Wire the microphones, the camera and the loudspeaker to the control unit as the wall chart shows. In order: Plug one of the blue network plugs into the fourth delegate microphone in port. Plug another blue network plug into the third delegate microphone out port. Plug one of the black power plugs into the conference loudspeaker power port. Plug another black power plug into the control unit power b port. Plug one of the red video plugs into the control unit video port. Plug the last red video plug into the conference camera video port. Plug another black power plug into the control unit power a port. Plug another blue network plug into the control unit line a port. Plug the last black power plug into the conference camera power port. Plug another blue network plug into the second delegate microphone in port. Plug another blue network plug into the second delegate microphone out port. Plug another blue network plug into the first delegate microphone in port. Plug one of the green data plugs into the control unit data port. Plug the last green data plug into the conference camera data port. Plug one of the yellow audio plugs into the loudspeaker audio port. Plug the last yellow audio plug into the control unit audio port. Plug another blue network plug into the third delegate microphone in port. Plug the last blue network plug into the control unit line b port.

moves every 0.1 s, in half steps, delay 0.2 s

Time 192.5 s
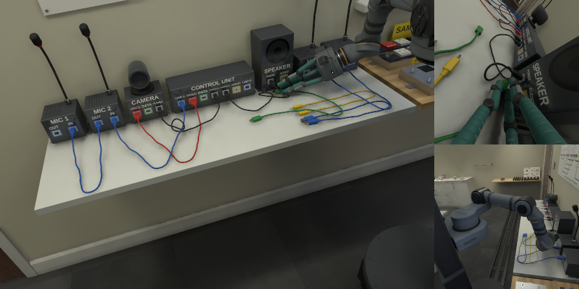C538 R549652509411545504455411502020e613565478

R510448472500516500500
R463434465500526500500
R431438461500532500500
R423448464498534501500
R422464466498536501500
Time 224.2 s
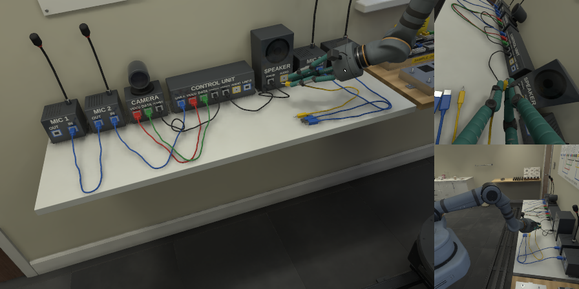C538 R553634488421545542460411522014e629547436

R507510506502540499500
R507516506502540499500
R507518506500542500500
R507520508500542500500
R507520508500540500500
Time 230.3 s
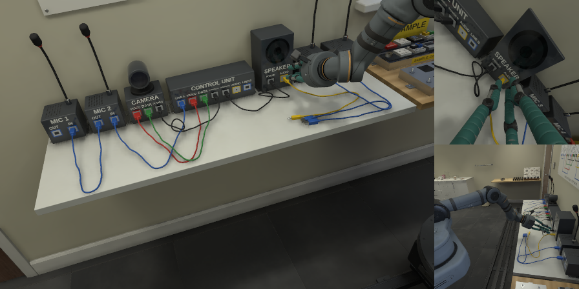C538 R556637503463545581481411541022e615554426

R526494457500462500500
R526496457500462500500
R526496457500462500500
R527500459500462500500
R525502460500462500500e540488540
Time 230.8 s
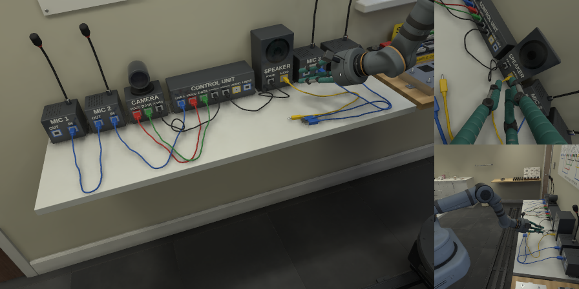C538 R564635490435545561467411531022e631547429

R524506458500460500500e534490549
R524506458500460500500e538494547
R526508457500460500500
R524508458500460500500
R526516457500460500500e527510558
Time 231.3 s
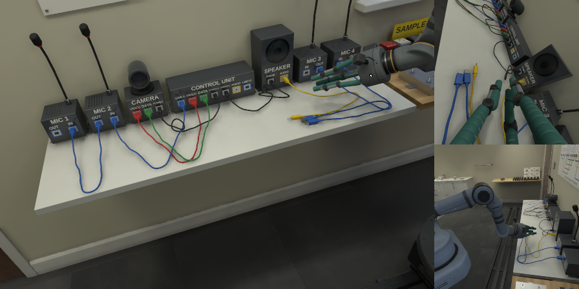C538 R571636479419546537459411519022e642545440

R525520460500460500500e521514565
R519524462500462500500e521522552
R514530464500466500500
R503536475500476500500
R491540488500488500500
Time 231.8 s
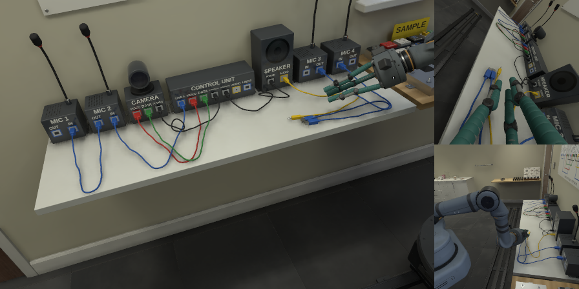C538 R577641468411546507455411503022e648550453

R490526497
R496508500
R500500500
hold
hold
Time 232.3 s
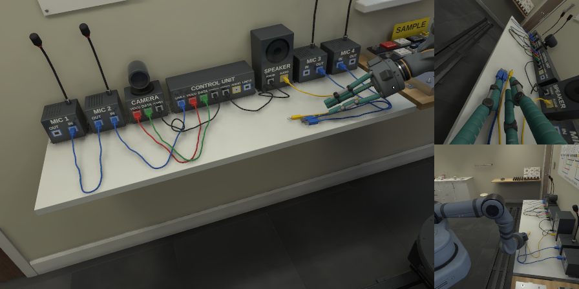C538 R576647465411545500455411500022e647555455

hold
hold
R477498507500492500506
R453498512500484500500
R440500517500482500500
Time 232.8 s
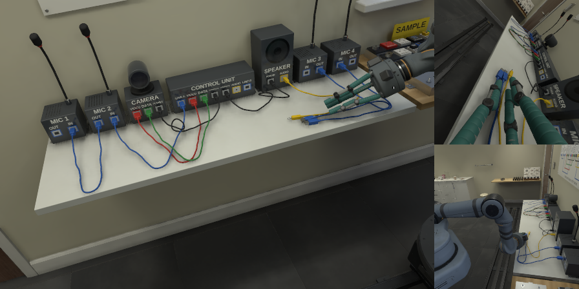C538 R575647466411545498455411499023e646555456

R441500515500482500500
R451504513500484500500
R465514510500488500500
R483520505
R494520502
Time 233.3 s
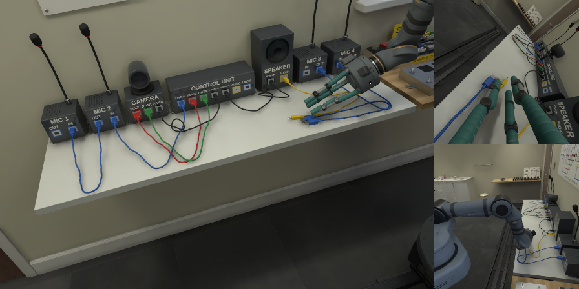C538 R561648469412545483455411492028e636560461

R500512500e502512495
R503508503e504506494
R513506512e510502503
R523506521e518500512
R533506523e522500517
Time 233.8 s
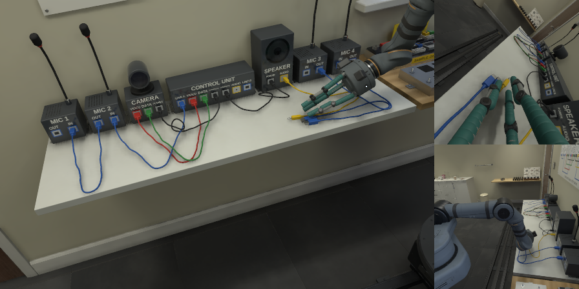C538 R561650470412545483456411492027e636563461

R534504521e524498518
R532500520e524496516
R526496517
R512484504502504499500
R499476486502510499500
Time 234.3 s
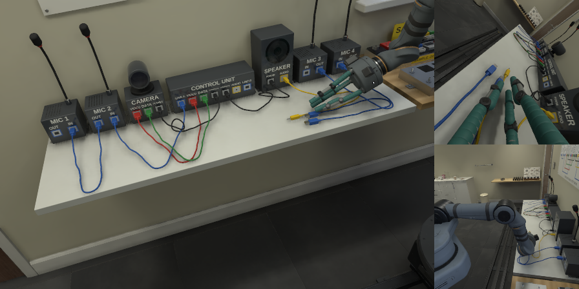C538 R569650475412545483456411492027e642562466

R489482472500514500500
R487494473500514500500
R491502484500510500500
R496502495
hold
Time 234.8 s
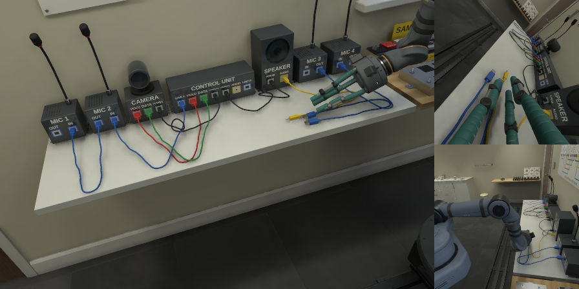C538 R567647470411545493455411496028e641557458

hold
hold
R478506498500504500496
R454510497500508500500
R439514494500510500500
R438516497500510500500
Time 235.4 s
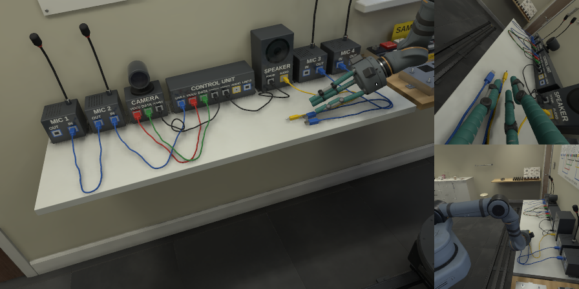C538 R564648470411545495455411497024e637559456

R455522496
R473524498500504500500
R489516500
Re503508490
hold
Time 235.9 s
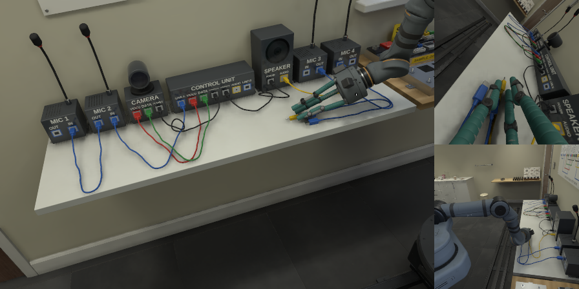C538 R552654469411545500455411500024e630565452

hold
hold
hold
R500500500
hold
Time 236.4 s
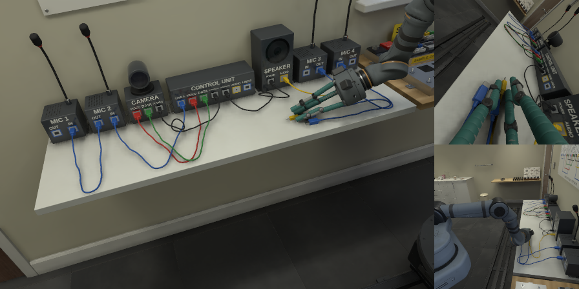C538 R552654469411545500455411500024e631565451

R500500500500500500476
hold
R500498500
hold
hold
hold
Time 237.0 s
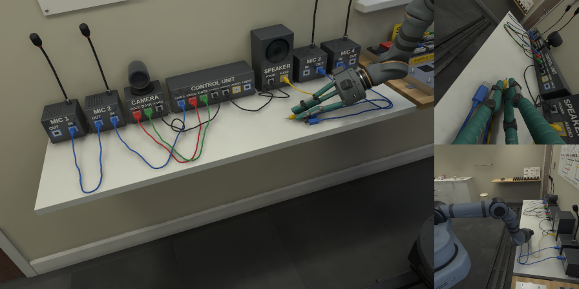C538 R552653469411545500455411500015e631565451

R501494502500502500500
R503468503500504500500
R504442505500510500500
R502434510500520500500
R495436515500530500500
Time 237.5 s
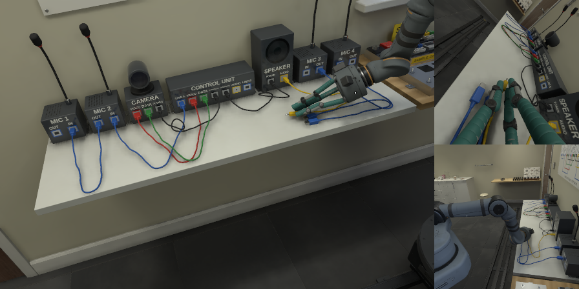C538 R553647470411545504455411502014e632558449

R493440520500536500500
R491444521500540500500
R494446522500540500500
R493446520500538500500
R492446518501536502500
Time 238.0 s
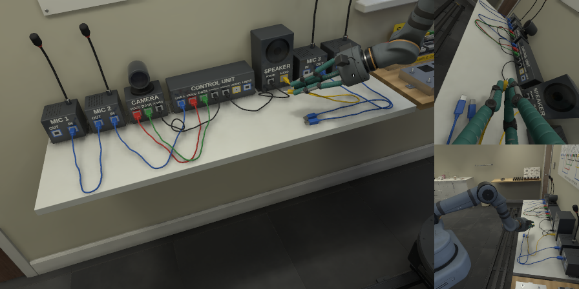C538 R551631475417546531457411516014e632544434

R494452517501534502500
R495462515500528500500
R495472509500522500500
R497486503
hold
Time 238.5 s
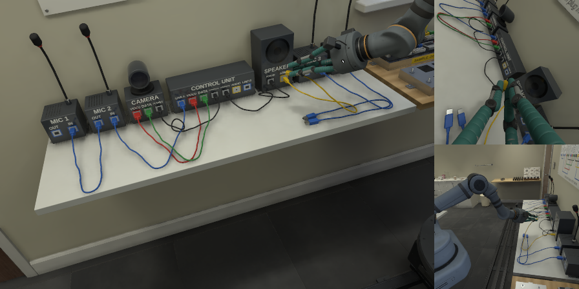C538 R550619479429545553464411527014e629536422

hold
hold
hold
B500501500
B501502500
B503502500
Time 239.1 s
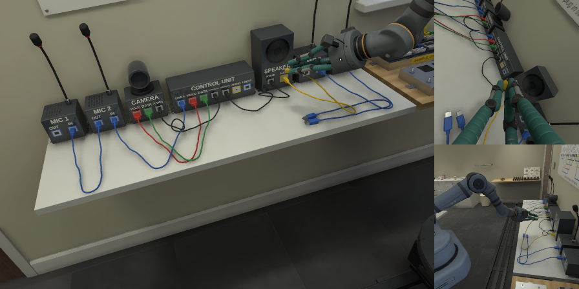C538 R550619479429545554464411527014e629536421

B504503500
B505504500
B506505500
B506506500
B507506500
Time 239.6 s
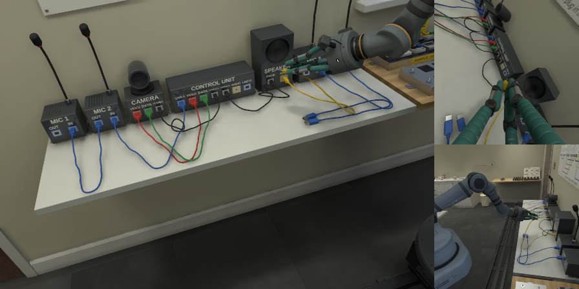C538 R547619478429545554464411527014e626536421

B508506500
B508507500
B508507500
B507506500
B507506500
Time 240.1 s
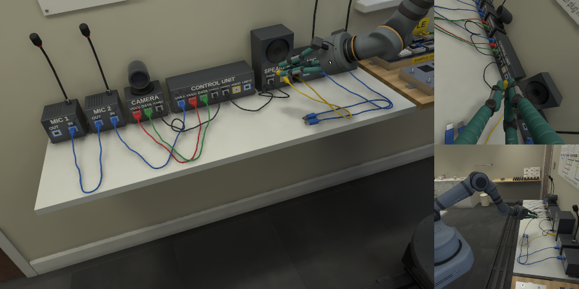C538 R542619477429545554464411527014e621536419

B507505500
B506505500
B505505500
B504503500
B503502500
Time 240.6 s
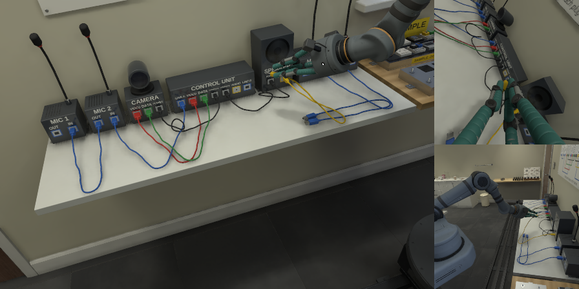C538 R537619476429545554464411527014e617536418

hold
hold
B501501500
B502502500
B503503500
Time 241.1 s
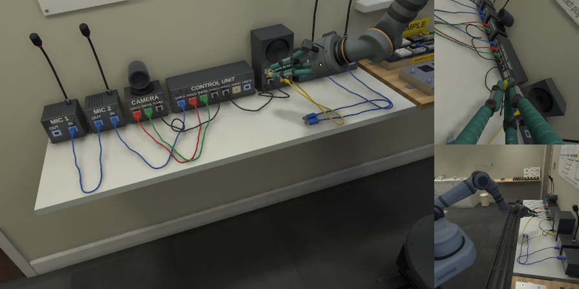C538 R537619476429545554464411527014e616536418

B505504500
B506505500
B506505500
B507505500
B507506500
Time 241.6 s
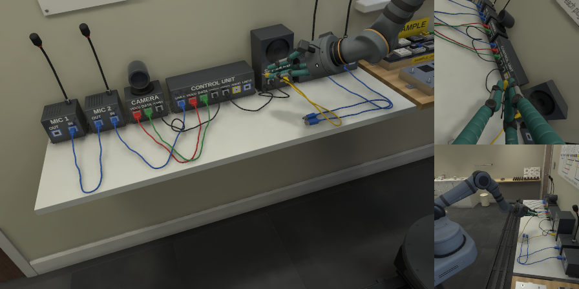C538 R533619474429545554464411527014e613536417

B507507500
B508507500
B508507500
B508506500
B507505500
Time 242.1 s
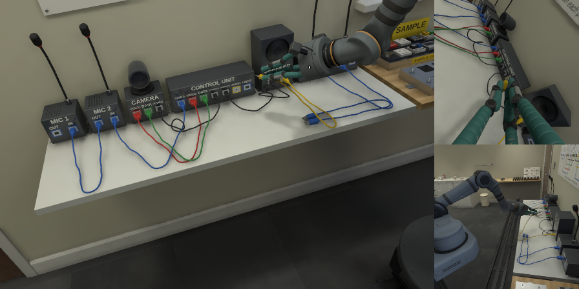C538 R528619473429545554464411527014e607536415

B506505500
B505505500
B504504500
B503502500
B502502500
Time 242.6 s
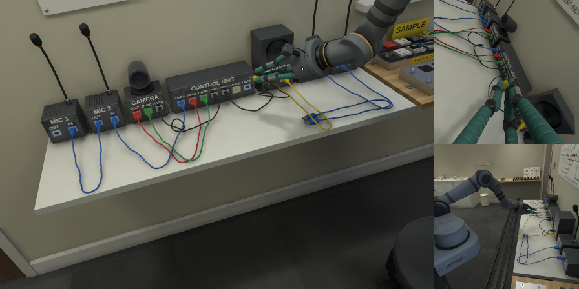C538 R524619472429545554464411527014e603536414

hold
B502501500
B503502500
B504504500
B506505500
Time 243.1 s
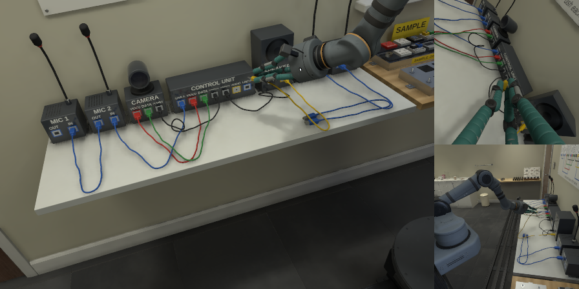C538 R522619472429545554464411527014e602536414

B507506500
B507506500
B507505500
B506505500
B504504500
